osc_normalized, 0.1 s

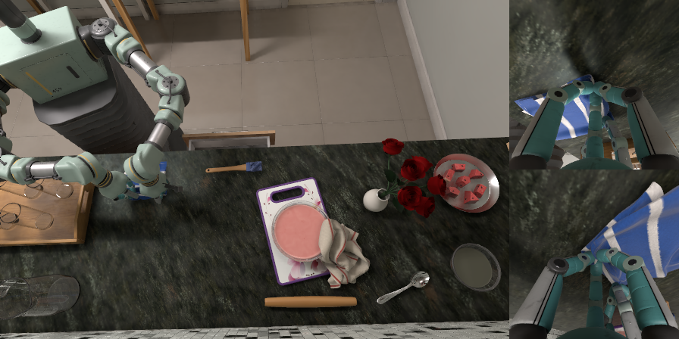R 570 71 930, 10 11 -99, -14 99 9, 3, tips 0 -6 147, 10 6 147, -6 8 147. L 609 163 929, -1 -14 -99, 99 -14 1, 0, tips 0 7 145, 7 -5 146, -7 -2 147. Base. Camera 1020 394 1899, -34 11 -93, 41 91 -4

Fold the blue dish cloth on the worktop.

[0.000, 0.000, 0.000, 0.000, 0.000, 0.000, 0.78, 0.000, -0.065, 0.037, 0.059, 0.034, 0.053, -0.065, 0.038, 0.059, 0.000, 0.000, 0.000, 0.000, 0.000, 0.000, 0.79, 0.000, 0.059, 0.034, 0.063, -0.036, 0.052, -0.066, -0.036, 0.056, 0.000, 0.000, 0.000]
